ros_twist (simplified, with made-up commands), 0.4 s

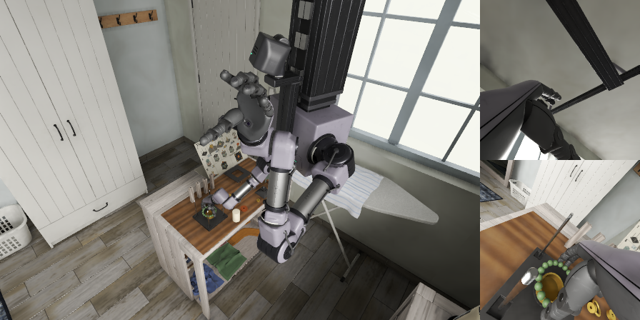R 309 -384 74, -1 0 -100, 32 -95 0, 86, tips 15 -3 125, 25 98 126, 5 98 125, -12 42 56, -28 39 51. L 512 331 1127, 86 44 25, 36 -18 -91, 96, tips 15 12 123, 26 -105 124, 5 -106 125, -16 -106 122, -40 -102 103. Base. Camera 660 686 1322, -37 -70 -61, -88 47 0

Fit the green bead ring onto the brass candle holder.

right_twist: {linear: {x: 0.000, y: 0.001, z: -0.013}, angular: {x: 0.00, y: 0.00, z: 0.00}}
right_gripper: {position: 0.072}
right_thumb: {thumb_x: 0.000, thumb_y: 0.000, thumb_z: 0.000}
right_index: {index_x: 0.000, index_y: 0.000, index_z: 0.000}
right_middle: {middle_x: 0.000, middle_y: 0.000, middle_z: 0.000}
right_ring: {ring_x: 0.000, ring_y: 0.000, ring_z: 0.000}
right_little: {little_x: 0.000, little_y: 0.000, little_z: 0.000}
left_twist: {linear: {x: 0.000, y: 0.000, z: 0.000}, angular: {x: 0.00, y: 0.00, z: 0.00}}
left_gripper: {position: 0.096}
left_thumb: {thumb_x: 0.000, thumb_y: 0.000, thumb_z: 0.000}
left_index: {index_x: 0.000, index_y: 0.000, index_z: 0.000}
left_middle: {middle_x: 0.000, middle_y: 0.000, middle_z: 0.000}
left_ring: {ring_x: 0.000, ring_y: 0.000, ring_z: 0.000}
left_little: {little_x: 0.000, little_y: 0.000, little_z: 0.000}
cmd_vel: {linear: {x: 0.000, y: 0.000}, angular: {z: 0.000}}
